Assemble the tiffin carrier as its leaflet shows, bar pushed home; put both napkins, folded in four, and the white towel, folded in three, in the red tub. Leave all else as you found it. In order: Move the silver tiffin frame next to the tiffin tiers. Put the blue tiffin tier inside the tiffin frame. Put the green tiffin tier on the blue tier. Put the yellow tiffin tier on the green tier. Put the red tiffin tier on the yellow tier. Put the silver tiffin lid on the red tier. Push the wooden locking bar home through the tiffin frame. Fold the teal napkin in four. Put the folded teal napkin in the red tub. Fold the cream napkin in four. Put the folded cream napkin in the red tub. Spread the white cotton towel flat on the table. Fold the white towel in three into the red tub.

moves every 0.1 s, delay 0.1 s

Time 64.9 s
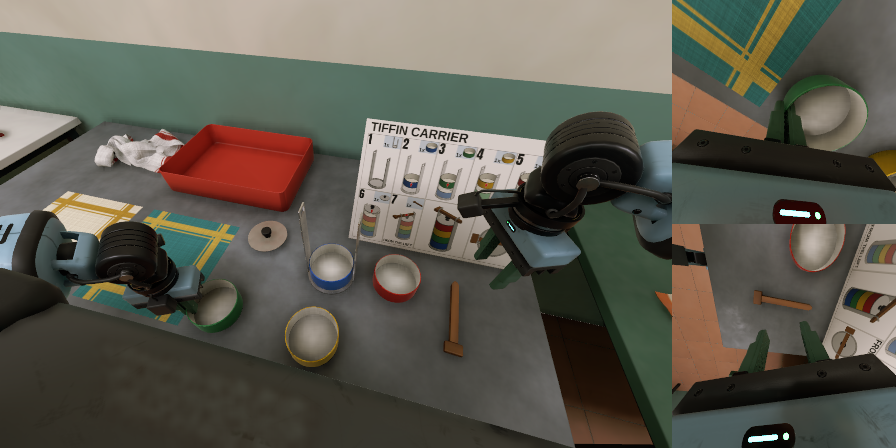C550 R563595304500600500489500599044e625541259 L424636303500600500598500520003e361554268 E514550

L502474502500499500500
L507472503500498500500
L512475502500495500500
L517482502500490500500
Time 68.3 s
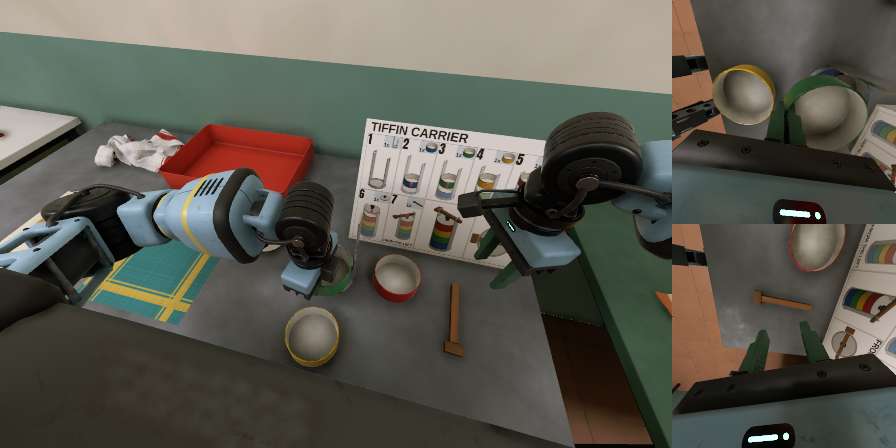C550 R563595304500600500489500599044e625541259 L490621307500600500540500592003e414575311 E514550

L503501511
L502501512
L503501512
L503501512
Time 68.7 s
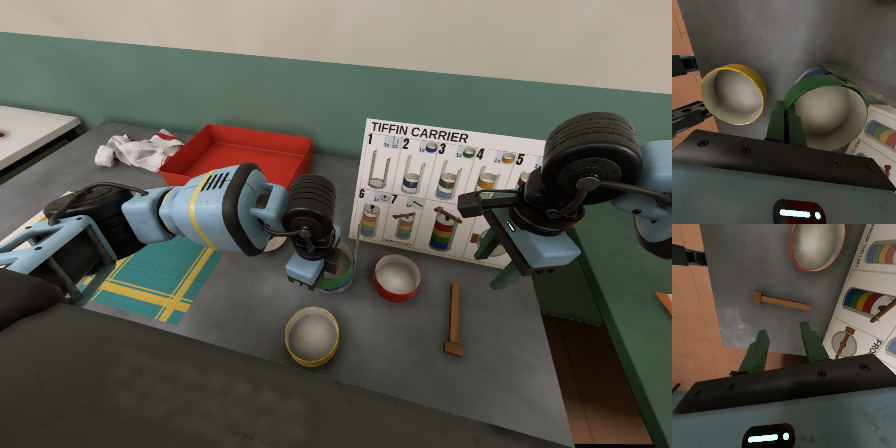C550 R563595304500600500489500599044e625541259 L492621312500600500540500592003e415575311 E514550

L503502511
L503502510
L502504507
L501505503
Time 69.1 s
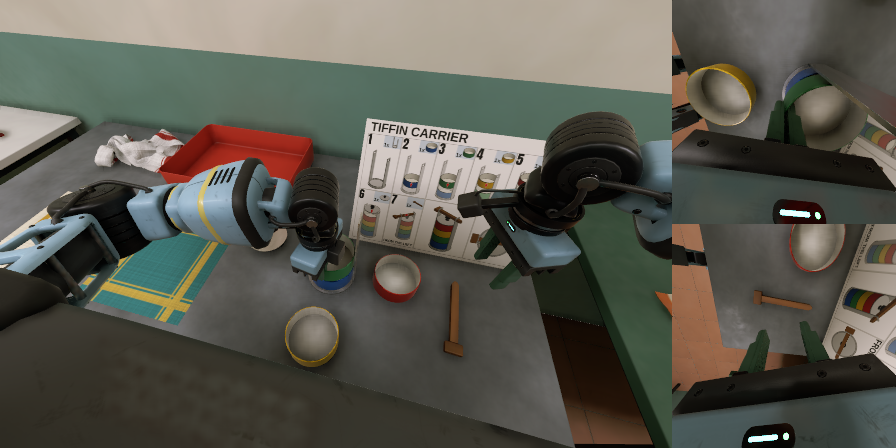C550 R563595304500600500489500599044e625541259 L493622316500600500540500592003e416574311 E514550

L500506500
L500505500
L500505500
L500505500
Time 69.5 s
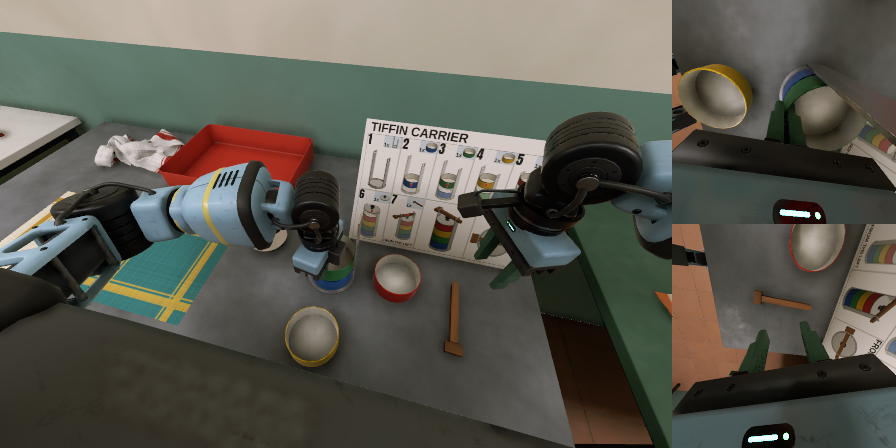C550 R563595304500600500489500599044e625541259 L493625317500600500540500592003e417575311 E514550

L500504500
hold
hold
hold
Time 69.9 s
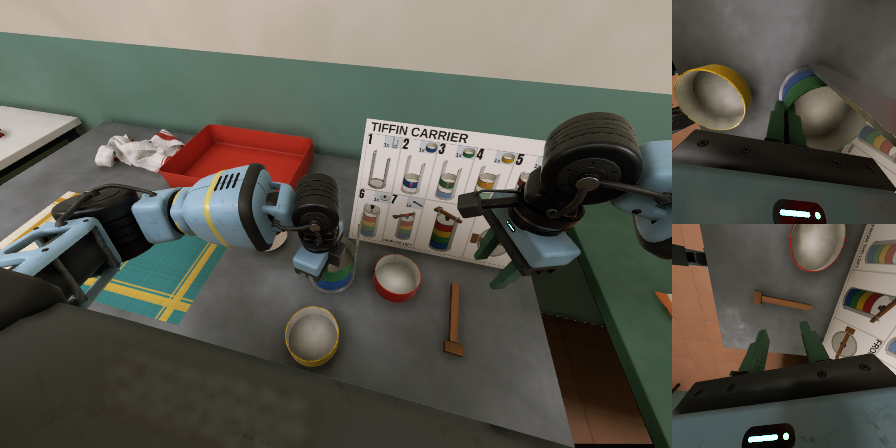C550 R563595304500600500489500599044e625541259 L493626317500600500540500592003e417576311 E514550

L500502500500500500525
R500500500 L500501500
L500500500
hold
hold
